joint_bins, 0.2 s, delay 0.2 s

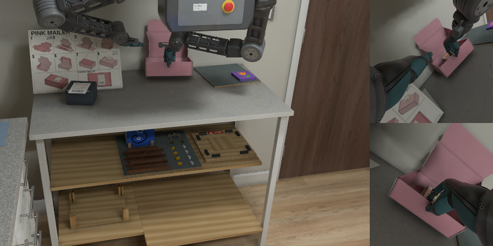R joints 17 12 -59 97 -20 -75 66, 469 16 989, 14 -1 -99, 99 -4 14, 0, tips 19 41 125, 28 53 125, 3 52 125, -12 52 121. L joints 5 76 -51 133 -1 -32 63, 385 213 1063, 22 -11 -97, -86 45 -25, 28, tips 56 -104 74, 26 -141 101, 4 -154 102, -18 -145 98. Torso joints 754. Base. Camera -1502 495 1732, 85 -25 -47, -26 -96 4

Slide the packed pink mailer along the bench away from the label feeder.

126 129 124 121 111 141 139 0 128 128 128 128 127 127 128 127 127 128 127 128 145 100 129 127 137 96 120 75 128 128 128 128 128 128 128 128 128 128 128 128 128 128 128 128
